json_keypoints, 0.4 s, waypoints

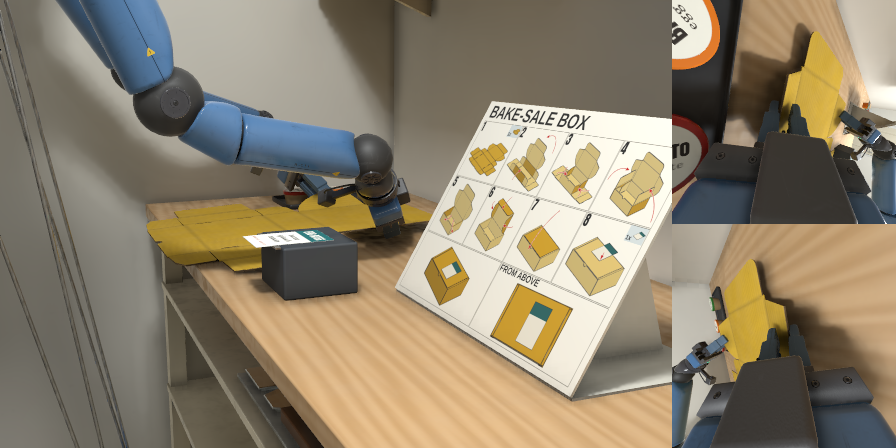R 630 -107 894, 49 60 -63, -4 -71 -71, 17. L 649 210 894, 41 -66 -63, -4 -70 71, 17. Base. Camera -78 -1403 1196, 41 89 -20, 91 -42 -1
{"right": {"points": [571.1, -179.1, 969.1, 631.1, -93.6, 907.2, 629.8, -120.0, 880.7]}, "left": {"points": [599.8, 289.4, 969.8, 648.6, 197.3, 907.6, 650.2, 223.2, 881.4]}, "base": [0.0, 0.0, 0.000]}

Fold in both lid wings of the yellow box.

{"right": {"points": [571.7, -169.0, 974.2, 631.1, -92.4, 901.4, 629.7, -119.2, 880.2]}, "left": {"points": [598.8, 279.7, 974.4, 648.1, 195.8, 902.0, 649.9, 223.6, 879.8]}, "base": [-0.2, -0.1, 0.000]}
